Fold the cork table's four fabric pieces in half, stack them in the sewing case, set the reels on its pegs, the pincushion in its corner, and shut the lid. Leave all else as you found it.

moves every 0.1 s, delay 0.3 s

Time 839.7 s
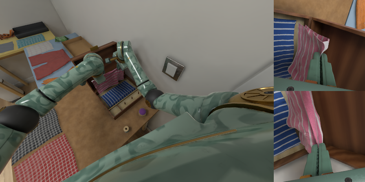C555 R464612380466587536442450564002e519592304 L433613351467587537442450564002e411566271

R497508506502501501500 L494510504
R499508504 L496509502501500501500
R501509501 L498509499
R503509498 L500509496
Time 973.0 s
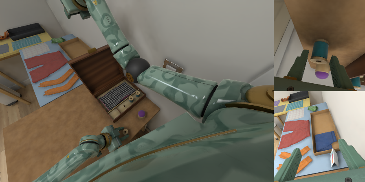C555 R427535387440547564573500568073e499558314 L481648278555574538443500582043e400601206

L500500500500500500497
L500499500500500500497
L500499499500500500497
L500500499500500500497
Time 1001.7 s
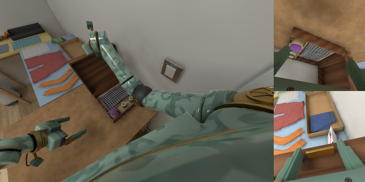C555 R428577382442553562573500568066e505583302 L423618281532576556413500549110e367546198

R500500500500500500495
R500499500500500501495
R501499500500500501495
R501500499500500500495
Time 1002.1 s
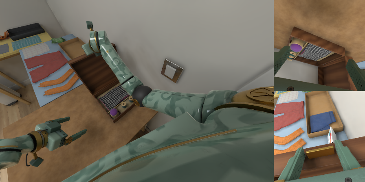C555 R428577382442553562573500568056e505583302 L423618281532576556413500549110e367546198

R500500499500500500495
hold
R500500499500500500495
hold
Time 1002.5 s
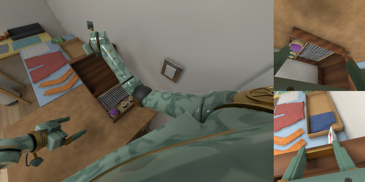C555 R428577382442553562573500568050e505583302 L423618281532576556413500549110e367546198

hold
R503498496
R506497493500500499500
R508497490
R509497489499499499500
R510497489
R510497488499499498500 L500500499
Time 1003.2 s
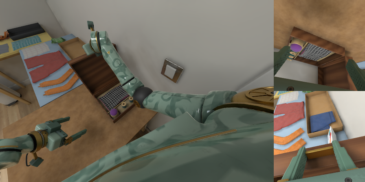C555 R430577380442553562573500568050e505584301 L423618281532577556413500549110e367546197

R512498487499500498500e509508500
R513498486
R513498485499500499500
R514499485499500498500
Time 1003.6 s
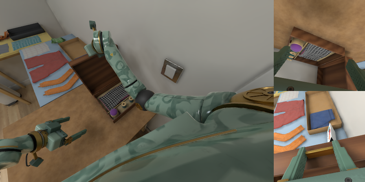C555 R434575375443554561573500568050e508587299 L423618281532576556413500549110e367546197

R514500484499500498500
R515500483499500498500
R516501483
R516502482499499498500
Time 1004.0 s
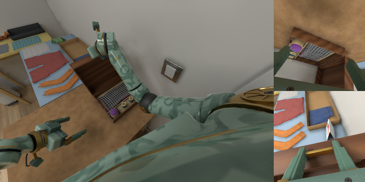C555 R440575369443555561573501568050e512591298 L423618281532576556413500549110e367546197

R517503482
R517504482499500498500
R517506481498500498500
R518507481498500497500e517509499
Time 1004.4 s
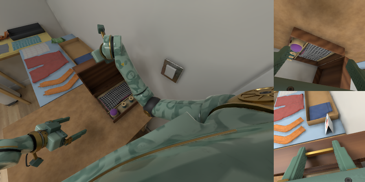C555 R447575361443557560573501569050e516596296 L423618281532576556413500549110e367546197

R518508481e518509498
R517509481498500497500
R518510481498500497500
R517511481497500497500
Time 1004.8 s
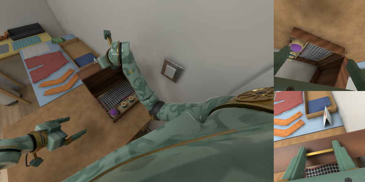C555 R456578352444559558573501569050e525602293 L423618281532576556413500549110e367546197

R517513482497500496500
R517514482497500496500
R517515482497500496500
R516516482497500496500
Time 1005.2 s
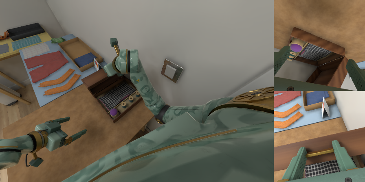C555 R463583345446563557573501568050e530605291 L423618281532576556413500549110e367546197

R516517483497500497500
R515518484497500497500
R514518485497500496500
R514519485497500496500
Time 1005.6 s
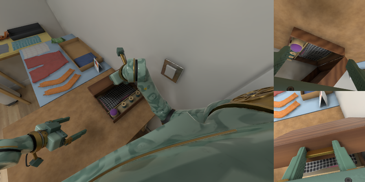C555 R471591336449568553573501569050e540609285 L423618281532576556413500549110e367546197

R513519486497500497500
R512520486497501497500
R512520487497500496500
R511521488497500496500
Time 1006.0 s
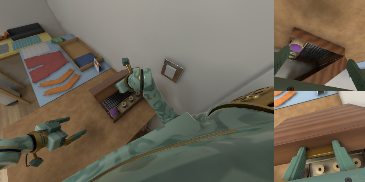C555 R476598330452572550573501569050e545611280 L423618281532576556413500549110e367546197

R510521489497500497500
R509522490497500496500
R508521492497500496500
R507521493497500497500
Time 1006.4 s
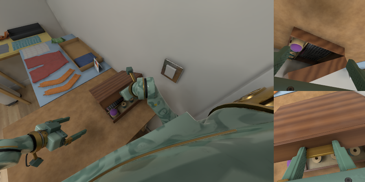C555 R481607325455575548573501569050e552613272 L423618281532576556413500549110e367546197

R506521494497500497500
R506521495497500497500
R505519496497500497500
R504518496497500497500
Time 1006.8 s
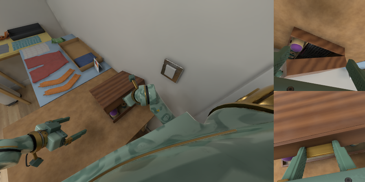C555 R485616321458579545573500568050e557614264 L423618281532576556413500549110e367546198

R503517497497500497500
R503516497498500497500
R502515498498500498500
R502514498498500498500
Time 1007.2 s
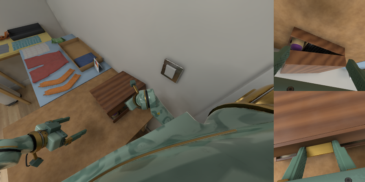C555 R487624319461582541573500568050e560614259 L423618281532576556413500549110e367546198

R502511499498500498500
R501510499498500498500
hold
hold
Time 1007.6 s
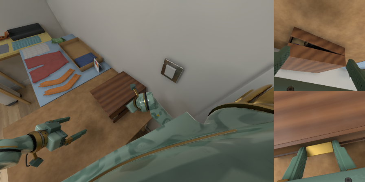C555 R488630318463584539573500568050e561614256 L423618281532576556413500549110e367546198

R500500501
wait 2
R500501501
R500502500500500499500
R500503500
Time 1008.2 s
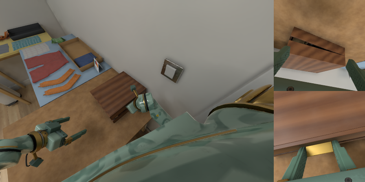C555 R488632318464585538573500568050e561613256 L423618281532576556413500549110e367546198

R500504500499500499500
R501505500499500499500
R501505500499500499500
R501506500499500499500
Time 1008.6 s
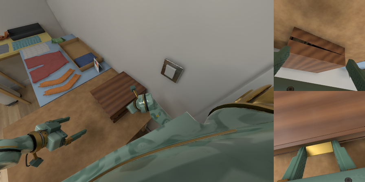C555 R488634317464585538573500568050e561613255 L423618281532576556413500549110e367546197

R501505500499500499500
R501505500
R501505500499500498500
R500504500
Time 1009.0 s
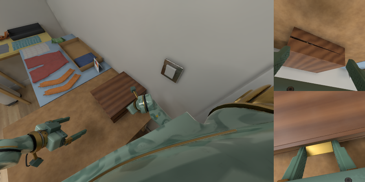C555 R489636317465586537573500568050e562613254 L423618281532576556413500549110e367546198

R500502500
hold
hold
R500501500500500500523
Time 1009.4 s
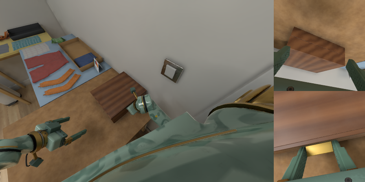C555 R489638317466587536573500568050e562613254 L423618281532576556413500549110e367546198

R500500500
hold
hold
hold
hold
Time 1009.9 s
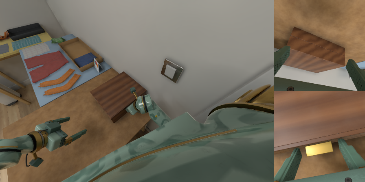C555 R489638317466587536573500568073e562613254 L423618281532576556413500549110e367546197

R502494498500500500508
R504488496500500500515
R505487495
R505488495500500500507
R504489494
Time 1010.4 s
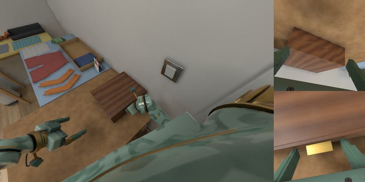C555 R490635316466587536573500568088e562613255 L423618281532576556413500549110e367546197

R504490492499500499505
R503490490
R502491489498500498506e502500509
R501492488497500497500
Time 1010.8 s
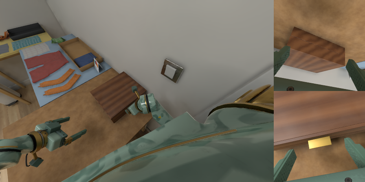C555 R491631314466587536573500568100e564613255 L423618281532576556413500549110e367546197

R500492487497500497504
R500492485496500497500
R499493485496500497500
R499496491
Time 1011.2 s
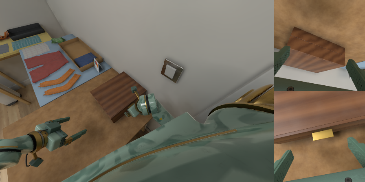C555 R492627308470589533573500568110e564613259 L423618281532576556413500549110e367546197

hold
hold
hold
B496500500
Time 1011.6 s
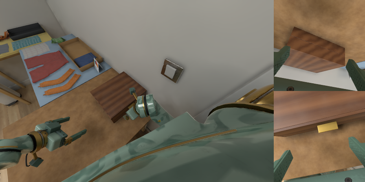C555 R492625304472591530573500568110e563613262 L423618281532576556413500549110e367546197

B484500501
B468500501
B456500501
B450500501
B452500501
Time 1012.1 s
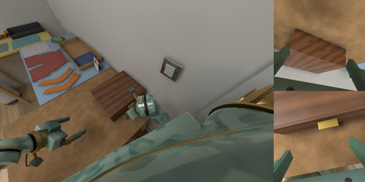C556 R492625303472591529573500568110e563613262 L424618281532577556413501549110e367546198

B461500500
B475500500
hold
L499501503
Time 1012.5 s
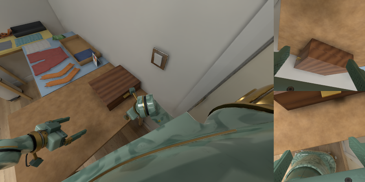C555 R492625304472591530573500568110e562613264 L423617281532576556413500549110e365546200

hold
hold
hold
hold
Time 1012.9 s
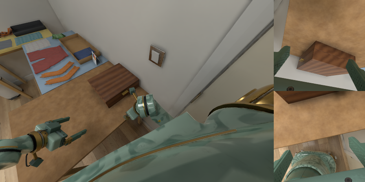C555 R492625304472591530573500568110e563613261 L423618281532577556413500549110e367546197

hold
hold
hold
hold
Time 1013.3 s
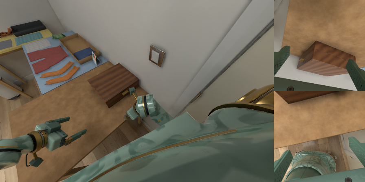C555 R492625304472591530573500568110e563613262 L423618281532576556413500549110e367546198

hold
hold
hold
hold
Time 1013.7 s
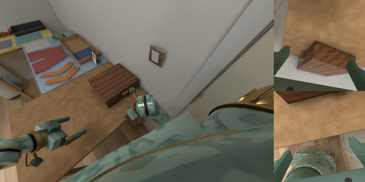C555 R492625304472591530573500568110e563613262 L423618281532576556413500549110e367546198

hold
hold
hold
hold
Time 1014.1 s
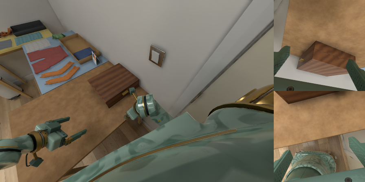C555 R492625304472591530573500568110e563613262 L423618281532576556413500549110e367546198

hold
hold
hold
hold
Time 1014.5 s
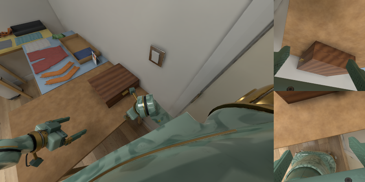C555 R492625304472591530573500568110e563613262 L423618281532576556413500549110e367546198

done
